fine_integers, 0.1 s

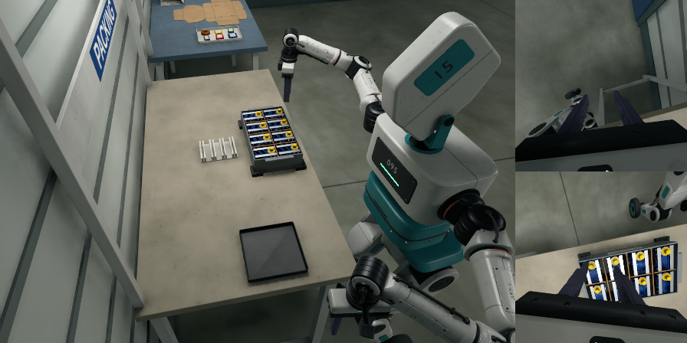R 223 -665 195, 0 -1 -100, 42 91 0, 60. L 412 318 145, 0 0 -100, 97 -25 0, 60. Base. Camera 714 596 1038, -19 -69 -70, -96 28 -1
22307,-66515,19458,6804,30622,-77,6045,41158,31788,14537,-24864,-19189,-28,5965,0,0,0

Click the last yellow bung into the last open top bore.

21754,-65216,19358,6820,30679,4,6045,41194,31775,14508,-24864,-19193,-21,5965,-6,-2,-1
